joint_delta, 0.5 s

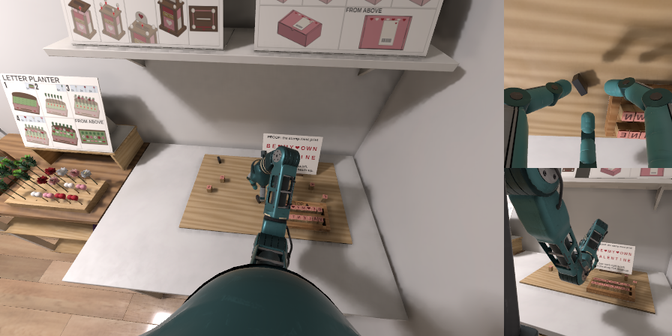R joints 8 28 98 39 -106 128, 534 5 79, 0 0 -100, -47 -89 0, 46, tips 0 -31 152, 27 16 152, -27 16 153. Torso joints 613. Base. Camera 106 8 724, 64 6 -76, 9 -100 0

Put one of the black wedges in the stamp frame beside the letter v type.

R501499492500505495501t500500500i500500500m500500500 B500500500
